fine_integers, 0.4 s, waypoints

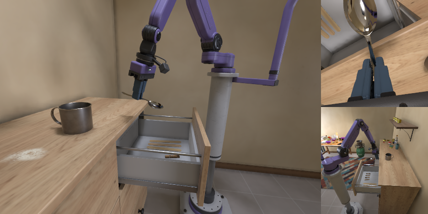R 524 -31 896, 12 -24 -96, 90 43 0, 8. Camera 783 450 1000, -59 -76 -26, -80 61 3
52404,-3075,89569,15459,24542,-2121,807

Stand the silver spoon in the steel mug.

65394,-6899,96416,13029,22062,-4663,41
